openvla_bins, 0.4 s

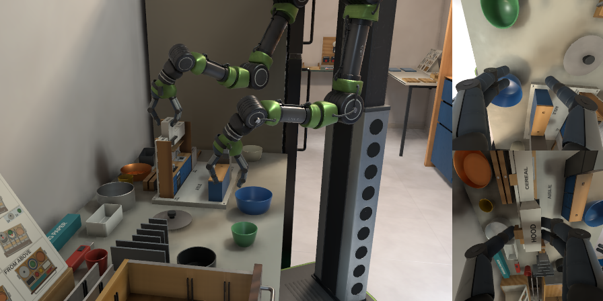R -216 -104 1429, 2 95 32, 99 3 -16, 34, tips 0 -26 145, 12 25 146, -12 25 146. L 5 94 1248, 0 95 32, -99 -5 16, 58, tips 0 38 145, 12 -37 147, -12 -37 147. Base. Camera 640, 0 -95 -32

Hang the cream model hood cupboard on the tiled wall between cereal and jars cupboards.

125 145 135 128 128 128 40 128 128 128 128 128 128 128 128 128 128 128 128 128 128 128 118 128 128 128 128 128 128 128 128 128 128 128 128
